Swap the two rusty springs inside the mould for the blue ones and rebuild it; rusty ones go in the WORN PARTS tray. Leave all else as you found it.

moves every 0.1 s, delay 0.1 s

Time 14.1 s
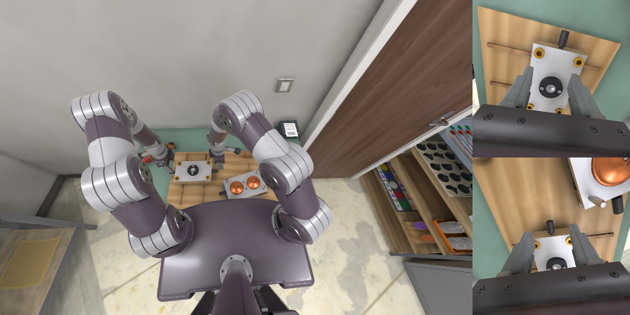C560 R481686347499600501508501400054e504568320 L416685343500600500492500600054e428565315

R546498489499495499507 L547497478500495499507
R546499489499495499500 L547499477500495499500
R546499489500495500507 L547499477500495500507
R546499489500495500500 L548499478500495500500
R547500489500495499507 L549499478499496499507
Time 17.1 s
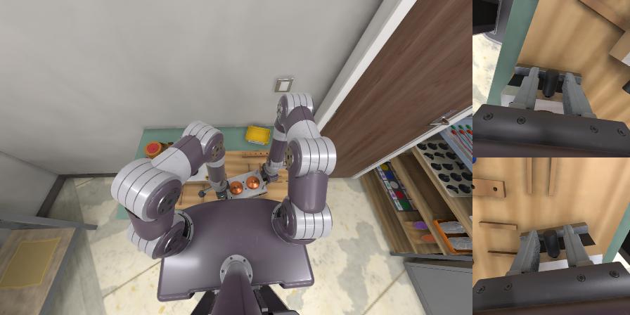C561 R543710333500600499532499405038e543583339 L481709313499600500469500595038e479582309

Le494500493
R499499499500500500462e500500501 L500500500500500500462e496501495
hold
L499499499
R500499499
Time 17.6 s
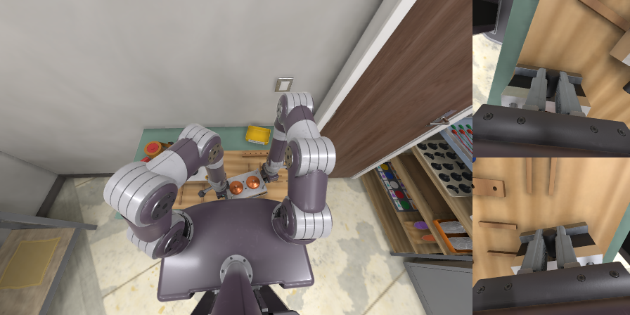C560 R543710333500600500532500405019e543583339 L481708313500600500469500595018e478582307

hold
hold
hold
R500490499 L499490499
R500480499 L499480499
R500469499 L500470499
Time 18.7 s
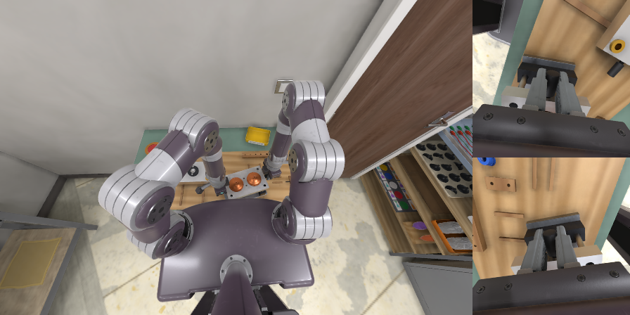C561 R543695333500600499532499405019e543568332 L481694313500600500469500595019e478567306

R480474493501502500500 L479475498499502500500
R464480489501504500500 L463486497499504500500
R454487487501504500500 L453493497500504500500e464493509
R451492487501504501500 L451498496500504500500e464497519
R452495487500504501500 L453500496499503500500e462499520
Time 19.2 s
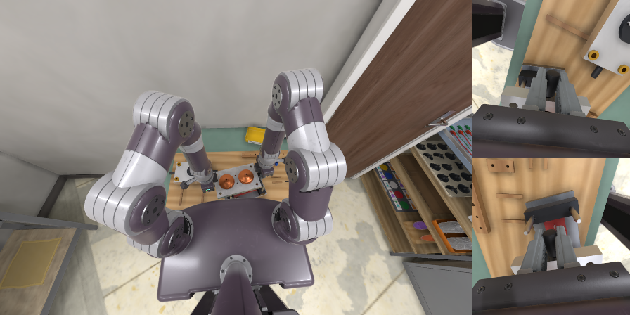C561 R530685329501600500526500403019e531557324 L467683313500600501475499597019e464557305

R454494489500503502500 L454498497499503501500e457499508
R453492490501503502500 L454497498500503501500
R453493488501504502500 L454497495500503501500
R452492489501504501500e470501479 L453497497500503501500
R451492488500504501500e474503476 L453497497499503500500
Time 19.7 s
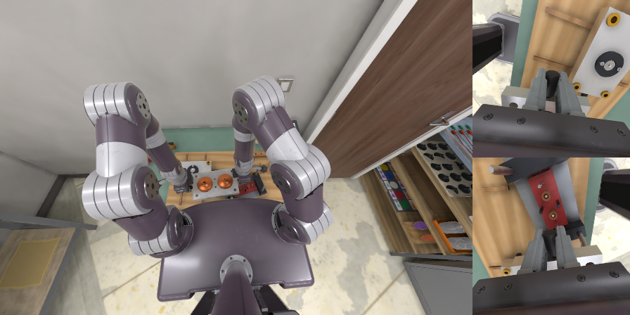C561 R506685321501600500516500401019e510558315 L441683311500600501485499599019e441556310

R451491490501504501500 L454497498500503500500
R453495486501505503500e490498486 L455498498500504501500e462500493
R455502486501506504500e478512483 L458504498500504502500e464506498
R458510487501506504500e475519487 L461512499500505502500
R469521491500503503500 L473524498
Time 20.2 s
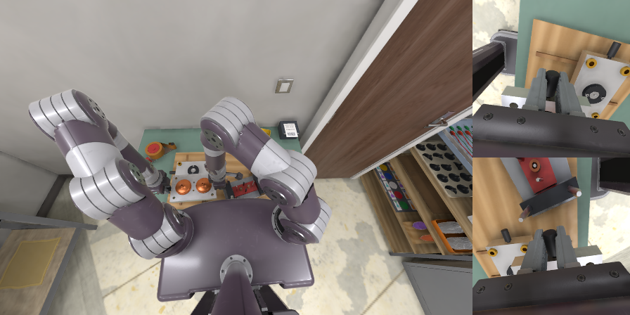C560 R482687315502600500508500400019e496563304 L416686311501600500494500600019e418560307

R482531494500502503500 L485534498500501501500
R492538498 L496540499
R497539500 L502541499
R500538500 L504540498
R499534499501500503500 L503536497
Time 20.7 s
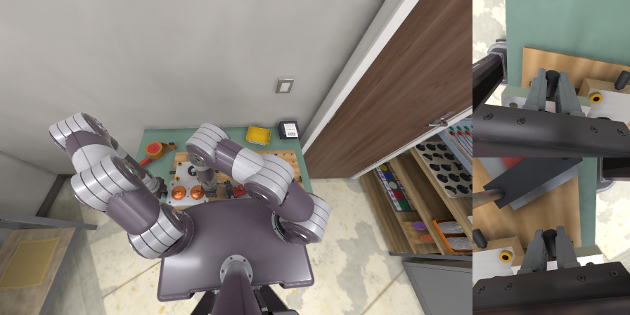C561 R473708312502600499504499400019e485583305 L407707311500600500497500600019e407581311

R498524499 L503526497
R498513499 L503515497
R499506499 L503509498
R500503499 L504506498
R499500500
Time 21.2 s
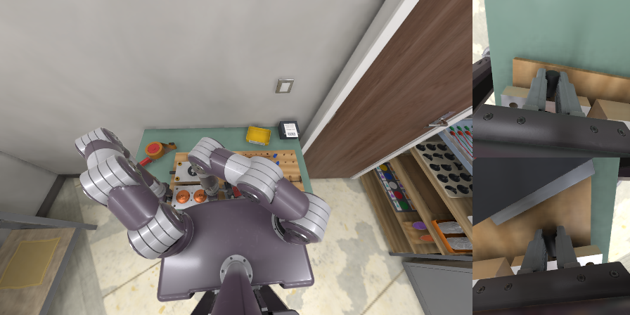C561 R473724312501600499505499400019e482597307 L407723310500600500496500600019e404596314

hold
L503503498
hold
R499503500500501501524 L503503498500500500524
R499502500 L503501498
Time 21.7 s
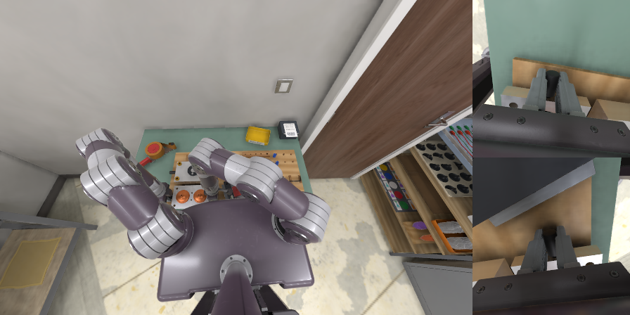C560 R472724313501600500504500400019e481598308 L406723311499600501496499600019e402597315

R499500500 L502499500
R502498499500500500500 L501496500
R502497499
L502497498
R502496498 L501496499500500500512
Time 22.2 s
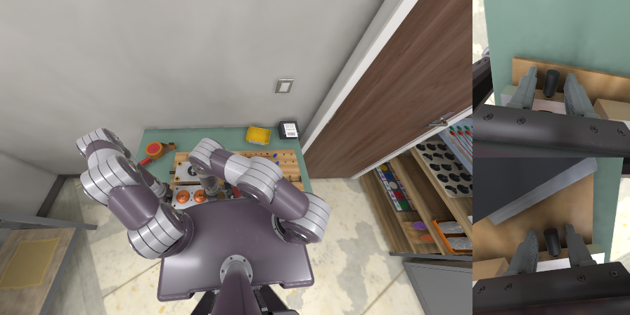C560 R472725313500600500504500400043e482598307 L407723311500600500496500600043e404596314

R502489499 L500491500
R501479499 L500484500500500500530
R501466499 L501475499
R501454499 L502469499500500500513
R502448499 L502473499
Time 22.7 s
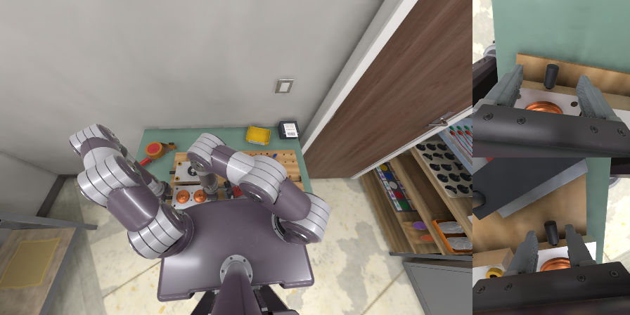C560 R472715313500600500504500400043e483589306 L407716311500600500496500600081e404589313

R505447500 L501481499
R513451503500498500500 L500490499
R525458506500495499505
R538472509500493499500 L501499500
R548486511500492499504
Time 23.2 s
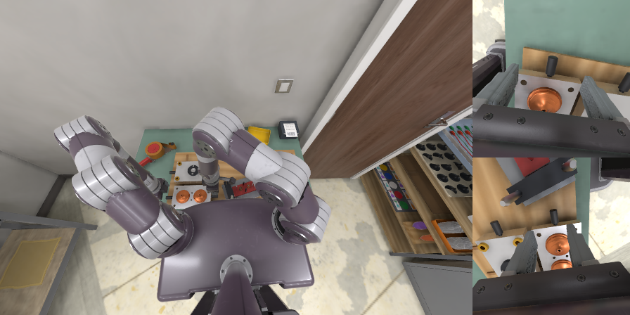C560 R476691314499600500506501400046e494564304 L406707311500600500496500600094e406581312

R553495512500492499500
R554499513500491499503
R554501513500491499500
R552502513500491500500
R544511511500492500500
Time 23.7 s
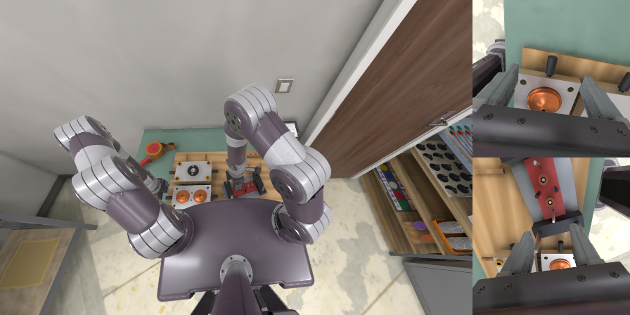C560 R505686321500600500523500403055e510559314 L406708311500600500496500600094e405581311

R533522509500494499500
R519524505
R507519501500499499503
R501510500
hold
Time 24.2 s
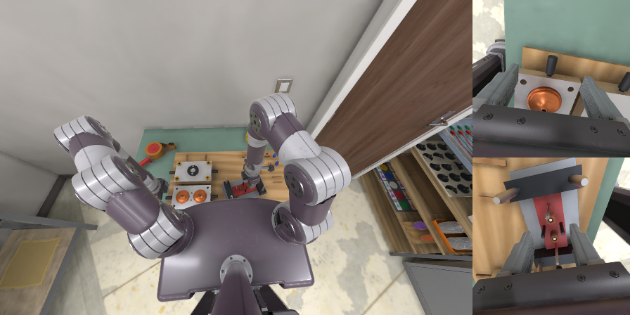C560 R519695325499600499532500405055e522569319 L406707311500600500496500600094e405581311

hold
hold
R501500499
R501500499
hold
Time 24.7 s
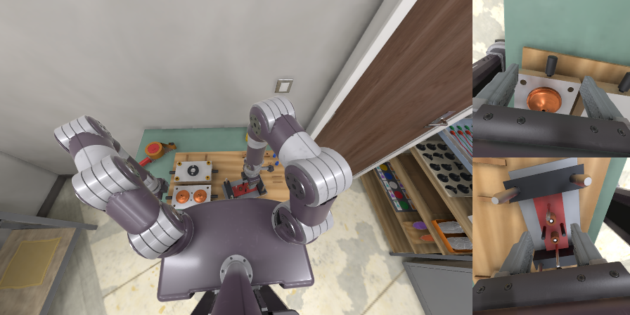C560 R519697325500600500532500405058e522570318 L406707311500600500496500600094e405581311

hold
hold
hold
R502499498 L503499499
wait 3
R502507499501500500489
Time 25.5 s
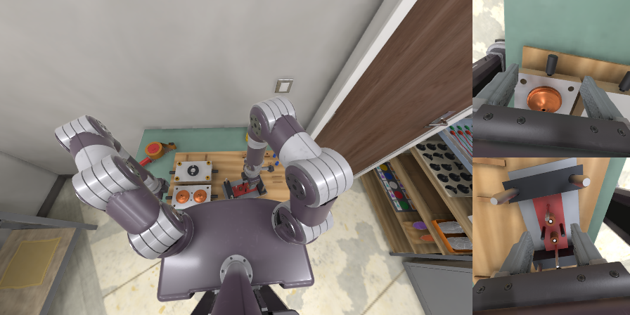C560 R519697325500600500532500405058e523570318 L407708311500600500496500600094e406581312

R502515499501500500478
R502523499
R502528500
R502528500 L501499499
R501523499
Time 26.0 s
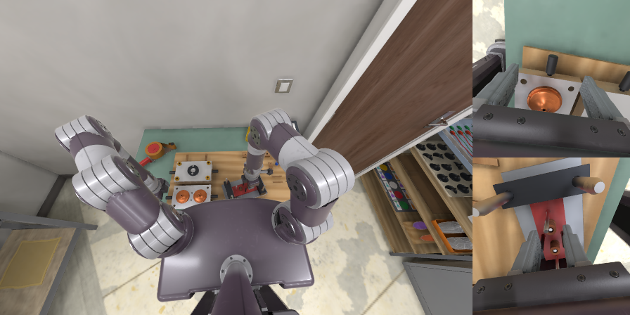C560 R519707325500600500532500405036e523580317 L407707311500600500496500600094e406581312

R501517499
R501512499
R501506499
hold
hold
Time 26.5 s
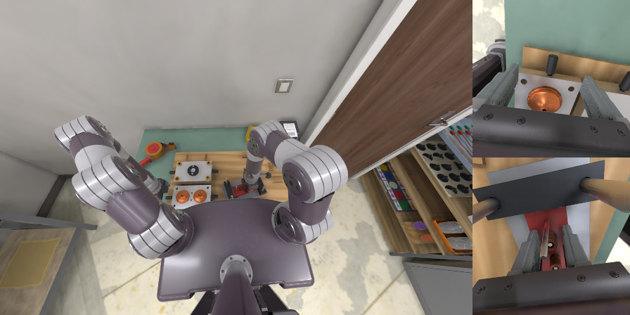C560 R519716325500600500532500405036e524589316 L407707310500600500496500600094e406581312

R501499499500500500465
hold
hold
hold
hold
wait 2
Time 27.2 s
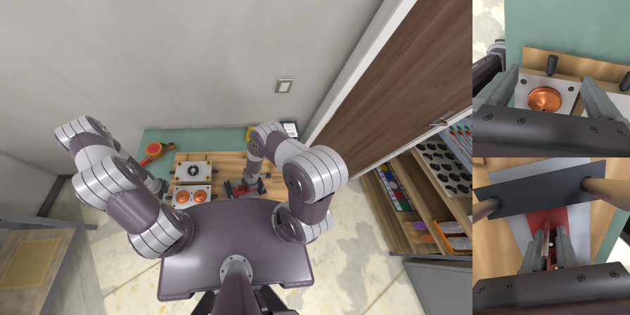C560 R519716325500600500532500405019e524589316 L407707310500600500496500600094e406581311

hold
R501491499
R501481499
R501473499
R501466499
R501456500
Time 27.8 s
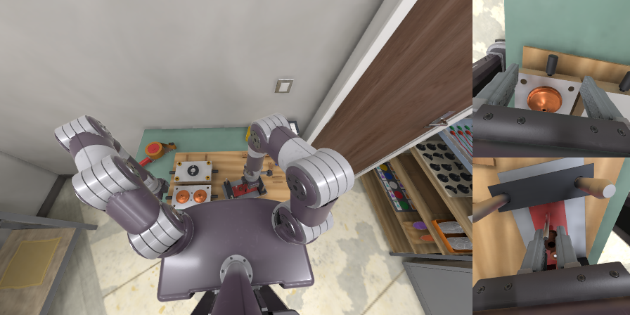C560 R519709325500600500532500405019e524582316 L407707310500600500496500600094e406581311

R501451501500501500500e507455487
R502460509500507501500e513468482
R502473518501513502500e514481491
R503486526502517503500e511492502
R504496528502518503500e508501508
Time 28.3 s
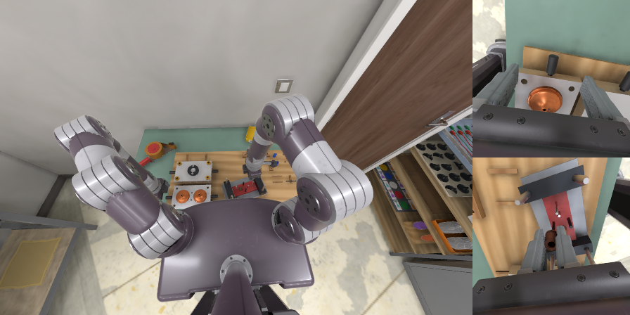C560 R520687331498600502519503402019e528563311 L407707311500600500496500600094e406581312

R504500527503518502500e506504510
R504500527503518502500e505505509 Le500500501
R504500525503517503500
R504500525503517503500
R504500526503518502500
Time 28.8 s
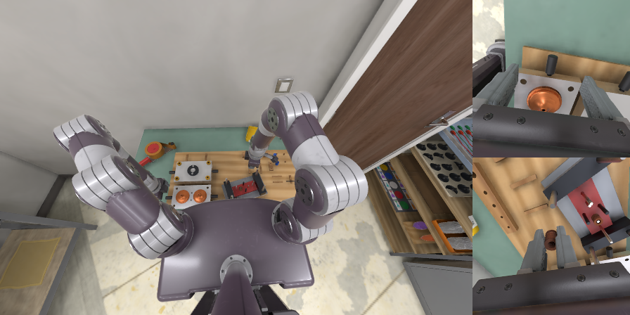C560 R521687346495600508484507401019e532565315 L407707310500600500496500600094e406580312

R505500526503518502500
R504500526503517503500
R504500526503517503500
R505500526503518503500
R505500526503518503500
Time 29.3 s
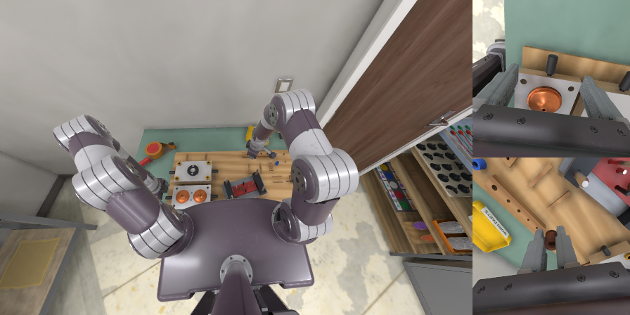C560 R523687361494599514452509413019e534568321 L407707310500600500496500600094e405580311

R504500526503517502500
R504500526503517502500
R504499526503518503500
R505499526503518503500
R505500525503517502500
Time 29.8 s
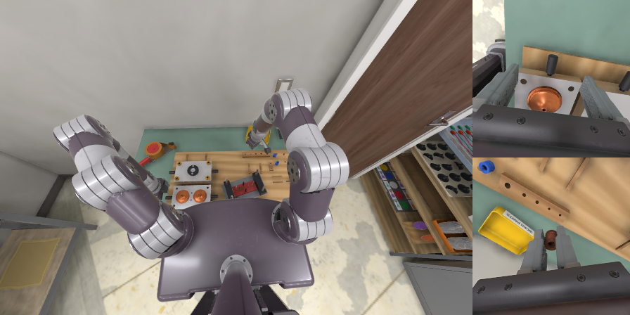C560 R525688376495598521425510435019e535572327 L407707310500600500496500600094e405580311

R505500525503517502500
R505500526503518503500
R505500525503518503500
R505501525503517502500
R505502526503518502500
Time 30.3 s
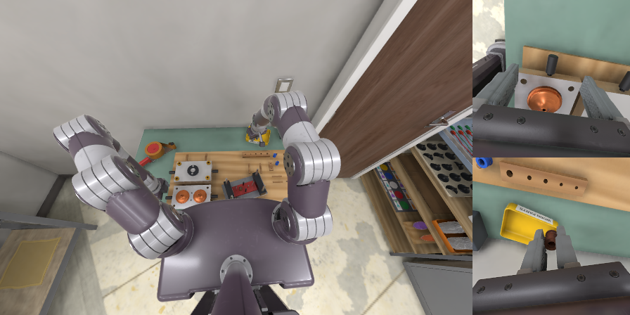C560 R527688391498596526407508464019e535577332 L407707310500600500496500600094e405580311

R505503526503518503500
R505505525503518503500
R505508525504517502500
R505511525504517502500
R505517525503518503500
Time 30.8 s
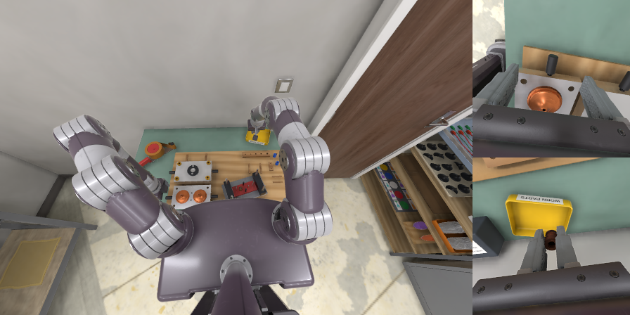C560 R529692405504595531400505497019e535587338 L407707310500600500496500600094e405580311

R505523525503517503500
R504533520503514502500
R503540515503511502500
R502536507502506501500
R501524501
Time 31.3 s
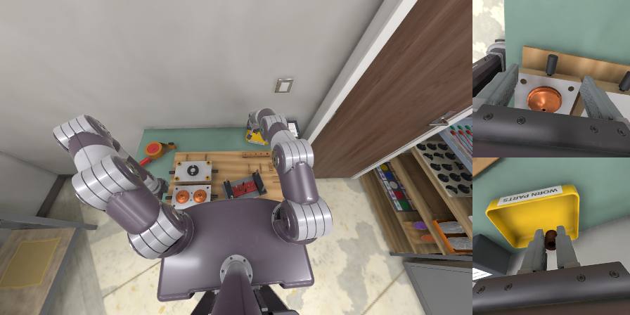C561 R531709417509594532403500524019e535610343 L407707310500600500496500600094e405580311

R500512498
hold
hold
hold
R501507498
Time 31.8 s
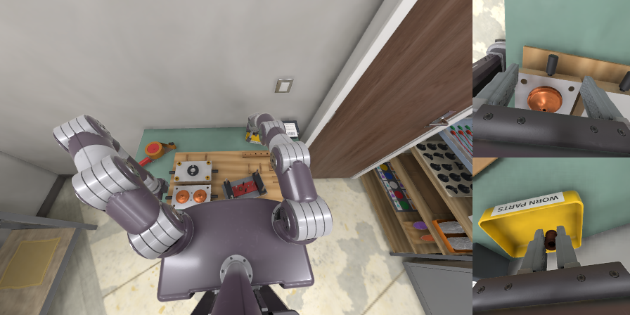C560 R531714417509594533403500525019e534617343 L407707310500600500496500600094e405580311

R502514497
R502518497
R501519498
R501516498
R501510498
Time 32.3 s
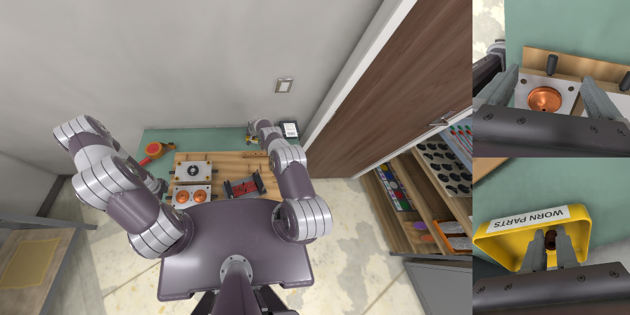C561 R531723416509594533403500525019e535625343 L407707310500600500496500600094e405580311

R501505498
R500501499
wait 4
R501498499
hold
hold
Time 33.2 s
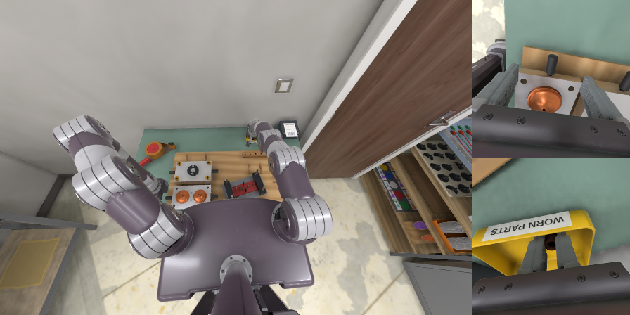C561 R531725416509594533403500525019e535628342 L407707310500600500496500600094e405580311

hold
R501498499500500500517
hold
hold
hold
hold
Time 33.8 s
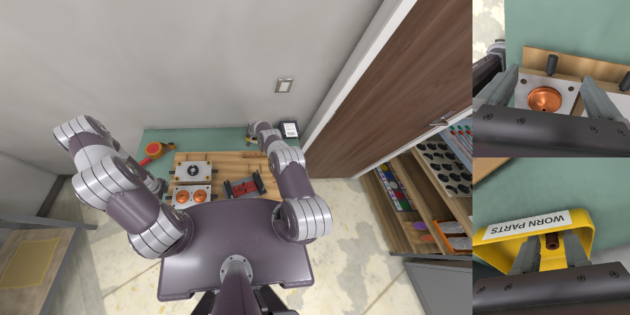C561 R531725416509594533403500525036e535628342 L407707310500600500496500600094e405580311

hold
R500498498
R500497498
R501493499
R501486499
R502474498500499500500
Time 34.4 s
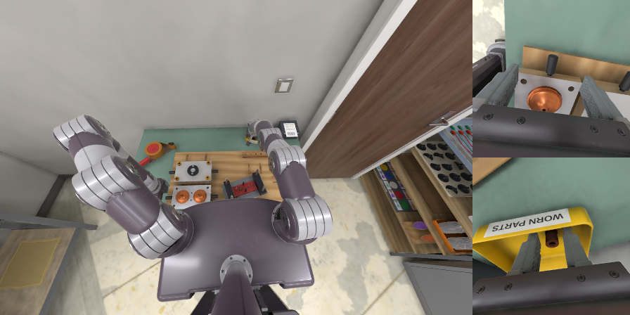C561 R531723416509594533403500525036e535627343 L407707310500600500496500600094e405580311

R503463495500495499500
R505463493499491498500
R507474490498486498500
R508485488498483498503
R508492487498483497500
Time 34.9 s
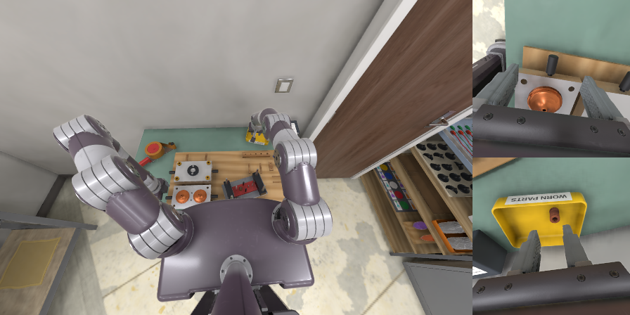C560 R533707413505594533400503508036e536607343 L407707310500600500496500600094e405580311

R508495488498483497500
R508497488498482497500
R508499487498482497500
R508500487499483497500
R508499488499483497500
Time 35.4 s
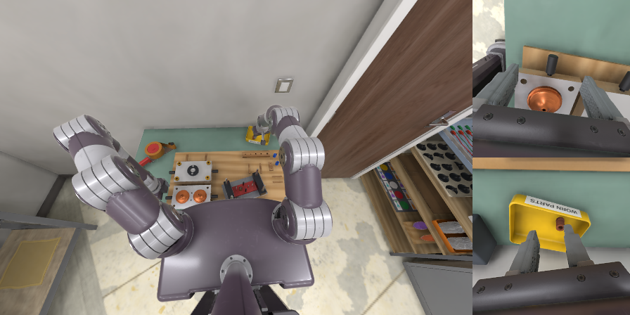C561 R537706407500595531404508474039e540600342 L407707310500600500496500600094e405580311

R508500487498483497500
R508500488498482497503
R508500487498482498500
R508499487499482498500
R508500487499482497500
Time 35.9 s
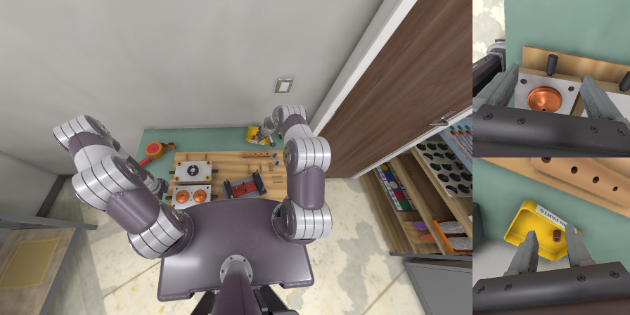C561 R541706401495596528416512447042e545596341 L407707310500600500496500600094e405580311

R508500487498483497500
R508500487498483497500
R508500488499482497500
R509500487499482497500
R509499487498483497503
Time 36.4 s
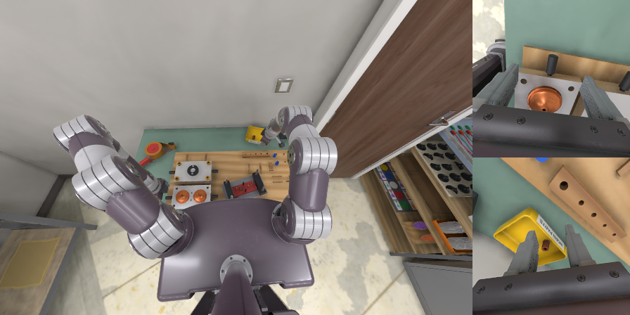C561 R546706394492597523442514420042e548595339 L407707310500600500496500600094e405580311

R508500487498483497500
R508500487499482497500
R508500487499482497500
R508500487498483497500
R509500487498483497500
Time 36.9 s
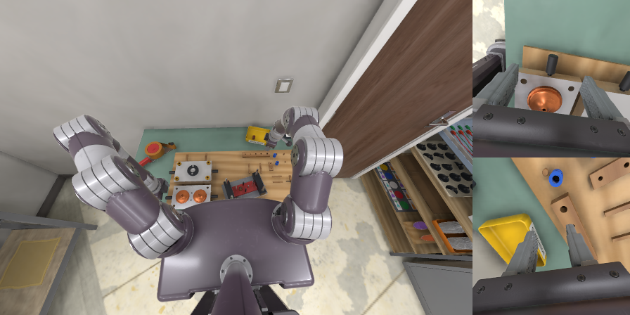C560 R550706387490598517473514405045e552594336 L407707310500600500496500600094e405580311

R509500487499483497503
R508500487499483497500
R508500487498483497500
R509500487498483497500
R509500487498483497500
